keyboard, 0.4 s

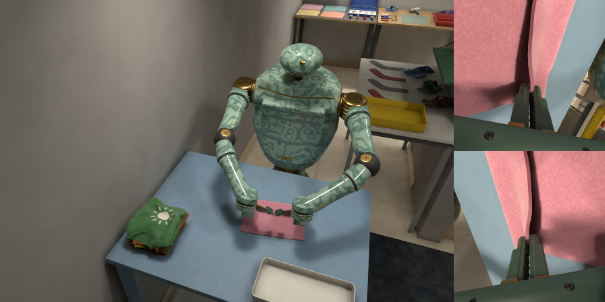R 90 1041 1002, 15 76 63, -16 65 -74, 4. L 285 1041 958, 14 75 64, 16 -66 74, 4. Base. Camera 1072, -1 60 80, 100 2 0

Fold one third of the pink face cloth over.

R> f3 i1 z2 L> f3 s1 i1 z2
